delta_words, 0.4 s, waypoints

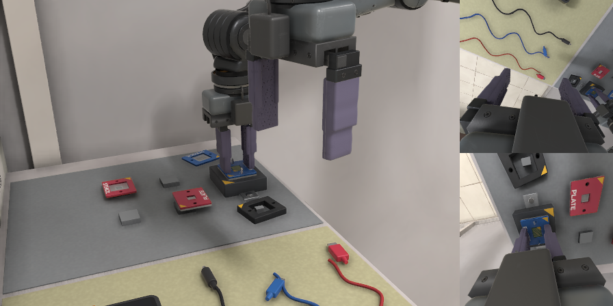R -1 344 808, 0 100 0, -94 0 -33, 30. L 61 178 492, 0 100 0, -57 0 82, 94. Camera 385, -1 38 93, 100 4 0

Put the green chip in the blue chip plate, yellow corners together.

R left 2 up 18 away 3 tipaway 0 open 40 L right 0
